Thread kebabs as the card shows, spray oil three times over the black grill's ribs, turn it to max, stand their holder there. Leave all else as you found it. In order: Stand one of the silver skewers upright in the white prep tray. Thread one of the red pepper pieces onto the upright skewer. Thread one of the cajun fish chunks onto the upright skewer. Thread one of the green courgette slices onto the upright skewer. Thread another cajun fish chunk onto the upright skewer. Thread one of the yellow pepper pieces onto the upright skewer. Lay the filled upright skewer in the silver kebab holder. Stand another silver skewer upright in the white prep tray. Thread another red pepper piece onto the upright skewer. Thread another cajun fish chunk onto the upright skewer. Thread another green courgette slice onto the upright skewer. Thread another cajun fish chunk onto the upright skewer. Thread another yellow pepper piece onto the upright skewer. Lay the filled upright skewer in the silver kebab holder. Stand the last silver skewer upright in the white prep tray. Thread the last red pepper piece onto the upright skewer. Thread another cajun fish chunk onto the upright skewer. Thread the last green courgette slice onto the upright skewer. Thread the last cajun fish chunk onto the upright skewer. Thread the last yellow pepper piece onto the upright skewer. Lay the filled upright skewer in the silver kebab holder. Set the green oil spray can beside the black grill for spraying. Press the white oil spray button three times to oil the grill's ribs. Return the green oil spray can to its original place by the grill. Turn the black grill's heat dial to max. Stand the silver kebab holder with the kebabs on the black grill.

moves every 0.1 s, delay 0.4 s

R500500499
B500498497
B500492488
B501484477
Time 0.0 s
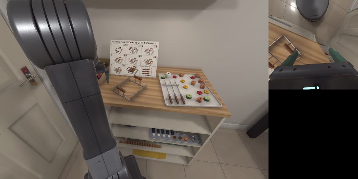C538 R447599388500600500407500463110e470511303 E479538

B501477466
B501470455
R502499500 B500464446
R502499500 B500459438
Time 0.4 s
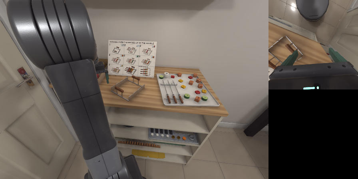C538 R447599388500600500407500463110e470511303 E479538

B500455432
B500451428
B500450425
B500450424
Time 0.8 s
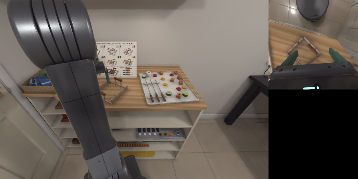C538 R447599388500600500407500463110e468511302 E479538

B500450425
B500451428
B500455432
B500459438
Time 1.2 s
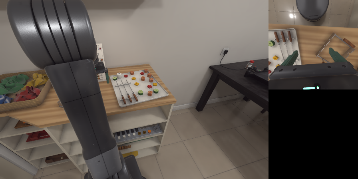C538 R447599388500600500407500463110e467511301 E479538

B500464446
B500471456
B500478466
B501485477
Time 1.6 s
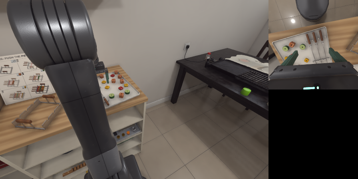C538 R447599388500600500407500463110e467511301 E479538

B501492488
B503495494
B511490489
B521480479
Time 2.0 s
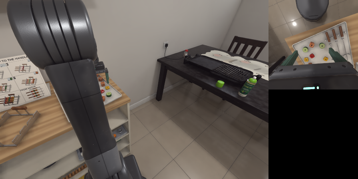C538 R447599388500600500407500463110e469511302 E479538

B530470469
B536463462
B540460457
B541459456
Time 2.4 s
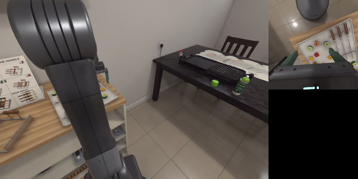C538 R447598388500600500407500463110e470511303 E479538

B539461458
B534465463
B527472471
B518481480
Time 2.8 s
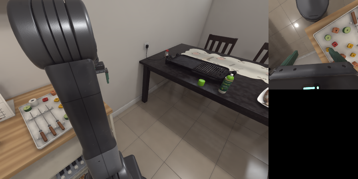C538 R447599388500600500407500463110e469511300 E479538

B509492490
hold
hold
hold
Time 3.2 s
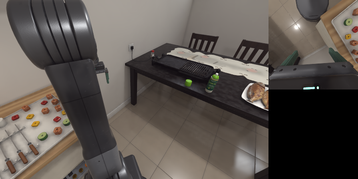C538 R447599387500600500407500463110e469511301 E479538

hold
hold
hold
hold
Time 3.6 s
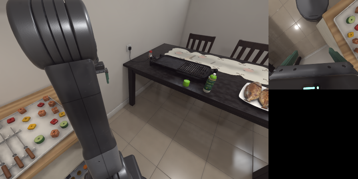C538 R447599388500600500407500463110e471511303 E479538

E512500
E537500
E570501
E602501
E626502
E638502
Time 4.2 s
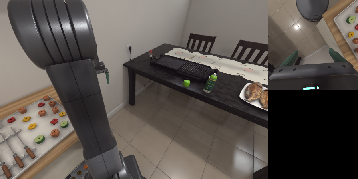C538 R449599388500600500407500464110e471511303 E479538

E637502
E623501
E597501
E563500
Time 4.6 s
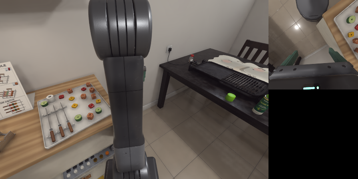C538 R513599396500600500400500502110e501511309 E501539

hold
hold
hold
hold
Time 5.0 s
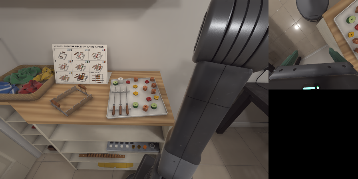C538 R599598365500600500416500554110e544511297 E533539

hold
hold
R494500501501494500460
R488501503502487499460
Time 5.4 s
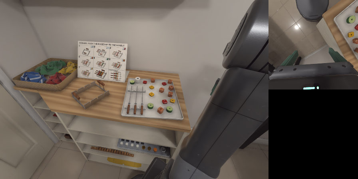C538 R614599354500600500423500564110e551511292 E540539

R480502505503479498460
R473503507504471498500
R467503508505465499460
R464504509505462499460
R463504510505461500460
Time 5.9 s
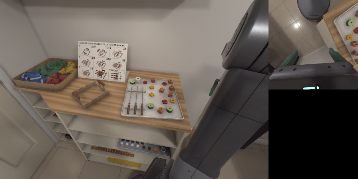C538 R611599354500600501417500556110e550510291 E540539

R462504510506461501460
R462504509506461502460
R462503508505461502478
R462504508505461503500
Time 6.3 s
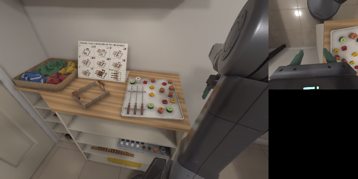C538 R598601358500600508400500508070e544509285 E540539

R462504508505461504500
R462504508504460505500
R461504508503460505500
R462504507502461506500
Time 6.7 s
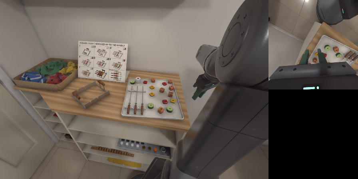C538 R581603362492599514414500449030e541508281 E540539

R462504506501461506500
R463504505500461506500
R463504505500461506500
R463504505499461506500
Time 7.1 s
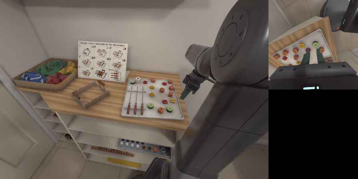C538 R564605366477597510459500409022e541509284 E540539

R464503504498460506500
R465503504497460505500
R466504504497461505500
R466504504496462505500
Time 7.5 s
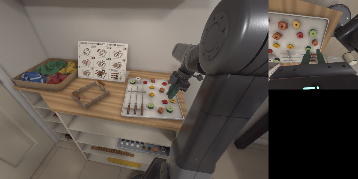C538 R547607369468594494518499402022e540510293 E540539

R468504504496463504500
R471503504496465503500
R476503504496469502500
R482509503497477501500
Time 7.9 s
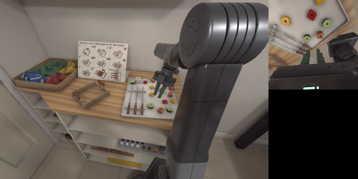C538 R531608371472591470572499430022e536513306 E540539

R487514501498485501500
R494514500499492501500
R499512500
R501507499
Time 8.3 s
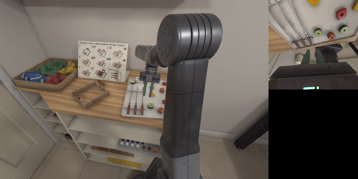C538 R518610373489588453597500477022e528518317 E540539

hold
R500499499
hold
hold
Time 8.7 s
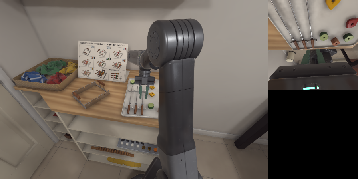C538 R515616373496586450600500492022e524521321 E540539

hold
hold
hold
R501499498
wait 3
R499506499
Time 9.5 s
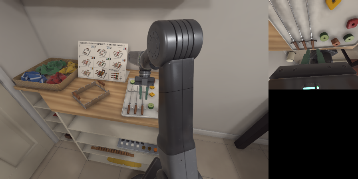C538 R515617373496587450600500492022e524521322 E540539

R498514498
R498521497
R499524497
R499523498
R500520498
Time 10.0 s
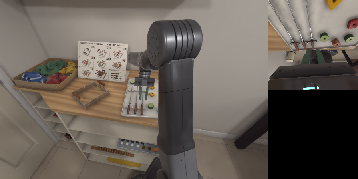C538 R514619373496587450600500492022e524521322 E540539

R500514499
R501509499
hold
hold
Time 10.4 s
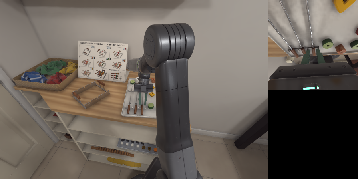C538 R514629372496586450600500492022e522523326 E540539

R500499499500500500478
hold
hold
hold
